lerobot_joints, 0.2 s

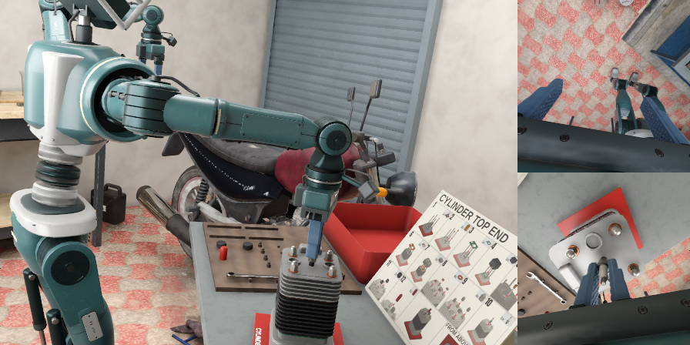R joints 65 109 -71 86 -82 85 -152, 245 -661 214, 0 0 -100, -77 -63 0, 15. L joints -9 120 26 112 123 -92 32, 356 348 370, 0 0 -100, 0 -100 0, 110. Torso joints 485. Base. Camera -396 -1345 592, 57 78 -26, 82 -56 12
{"right_j1.pos": 65.3, "right_j2.pos": 109.4, "right_j3.pos": -71.5, "right_j4.pos": 85.9, "right_j5.pos": -81.6, "right_j6.pos": 85.4, "right_j7.pos": -151.9, "right_grip.pos": 14, "left_j1.pos": -9.1, "left_j2.pos": 120.0, "left_j3.pos": 26.2, "left_j4.pos": 112.1, "left_j5.pos": 123.1, "left_j6.pos": -91.8, "left_j7.pos": 32.2, "left_grip.pos": 100, "t1.pos": 485.2, "forward.pos": 0.0, "left.pos": 0.0, "turn_left.pos": 0.0}

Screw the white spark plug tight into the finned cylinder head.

{"right_j1.pos": 65.1, "right_j2.pos": 109.4, "right_j3.pos": -72.1, "right_j4.pos": 86.0, "right_j5.pos": -81.5, "right_j6.pos": 84.5, "right_j7.pos": -150.9, "right_grip.pos": 0, "left_j1.pos": -9.2, "left_j2.pos": 120.0, "left_j3.pos": 26.2, "left_j4.pos": 112.1, "left_j5.pos": 123.1, "left_j6.pos": -91.8, "left_j7.pos": 32.2, "left_grip.pos": 100, "t1.pos": 485.2, "forward.pos": -0.1, "left.pos": -0.1, "turn_left.pos": 0.0}
